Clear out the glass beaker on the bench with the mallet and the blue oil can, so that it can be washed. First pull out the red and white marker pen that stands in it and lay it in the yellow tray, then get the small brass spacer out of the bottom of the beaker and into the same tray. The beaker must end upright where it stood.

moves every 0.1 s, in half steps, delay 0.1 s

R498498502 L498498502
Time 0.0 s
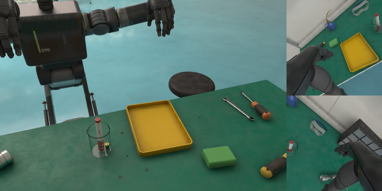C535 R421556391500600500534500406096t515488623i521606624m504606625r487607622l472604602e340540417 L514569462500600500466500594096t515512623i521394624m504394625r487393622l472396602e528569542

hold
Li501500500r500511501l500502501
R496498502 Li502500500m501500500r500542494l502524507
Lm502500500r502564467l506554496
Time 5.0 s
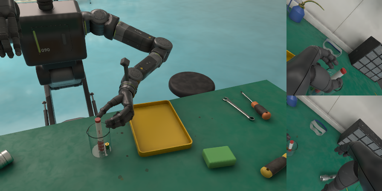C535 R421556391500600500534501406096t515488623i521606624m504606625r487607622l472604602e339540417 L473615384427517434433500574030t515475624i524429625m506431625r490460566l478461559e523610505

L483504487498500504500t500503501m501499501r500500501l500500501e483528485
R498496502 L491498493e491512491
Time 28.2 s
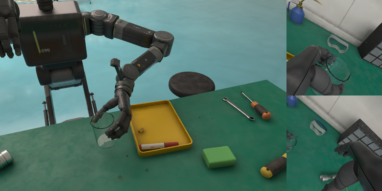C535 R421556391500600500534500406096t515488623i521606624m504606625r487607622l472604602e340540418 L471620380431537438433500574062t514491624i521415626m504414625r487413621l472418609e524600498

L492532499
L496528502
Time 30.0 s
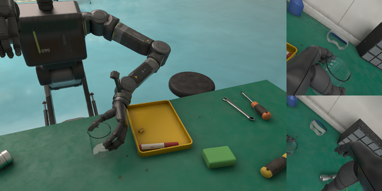C535 R421556391500600500534501406096t515488623i521606624m504606625r487607622l472604602e340540417 L469629379430532436433500574080t514501624i521406626m504405625r487404621l473408608e521611498

L500496504t501502500i500498500m500498500r500499500l500495498
L511494513t500507500i500493500m500493500r500494500l500493496
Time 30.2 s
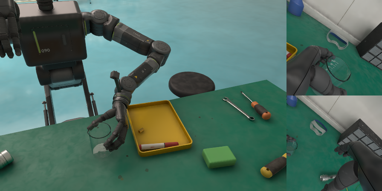C535 R421556391500600500534501406096t515488623i521606624m504606625r487607622l472604602e340540417 L469629379430532436433500574084t515503624i521404626m504404625r487403621l473406607e521611498

L524490524498500500500t500509499i500493499m500490500r500491500l500493497
L537484537i500494499l499493496
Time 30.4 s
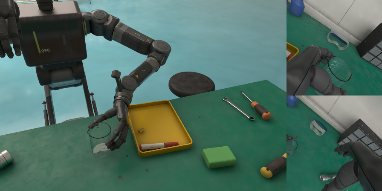C535 R421556390500600500534501406096t515488623i521606624m504606625r487607622l472604602e340540417 L470628381430532436433500574092t515507624i521399625m504400626r487399621l473402606e522610499

L542478544500500500500i500496499l499494497
L546464546506500495500
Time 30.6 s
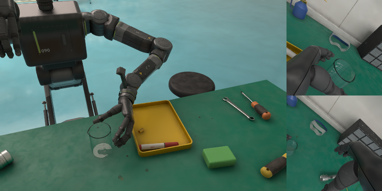C535 R421556391500600500534501406096t515488623i521606624m504606625r487607622l472604602e340540417 L475626385430531436433500574096t515512623i521396625m504394626r487394621l473398604e524609503

L546450546511500489500e528412545
L542434544513500485500e525396542
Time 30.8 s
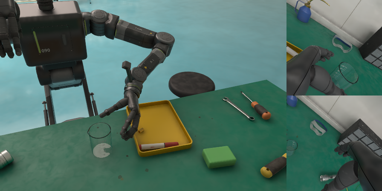C535 R421556391500600500534501406096t515488623i521606624m504606625r487607622l472604602e340540417 L480623390431535437433500574096t515512623i521394624m504394625r487394621l472396602e526604509

L539428541516502481500
L533432533518502481500
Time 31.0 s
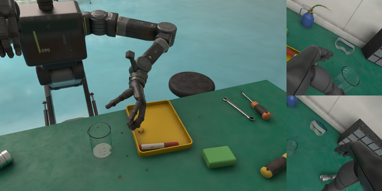C535 R421556391500600500534501406096t515488623i521606624m504606625r487607622l472604602e340540417 L485616394433542439433500574096t515512623i521394624m504394625r487394621l472396602e529593513

L526444526515500485500
L513464515509500491500
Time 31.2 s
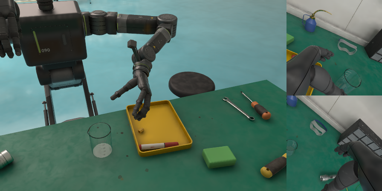C535 R421556391500600500534501406096t515488623i521606624m504606625r487607622l472604602e340540417 L489610397436549441433500574096t515512623i521394624m504394625r487394621l472396602e530584517

hold
hold
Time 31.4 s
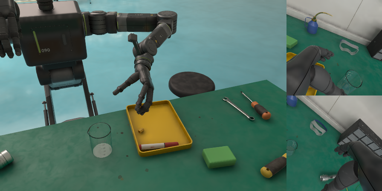C535 R421556391500600500534501406096t515488623i521606624m504606625r487607622l472604602e340540417 L490607399437553443433500574096t515512623i521394624m504394625r487394621l472396602e530580518

hold
hold
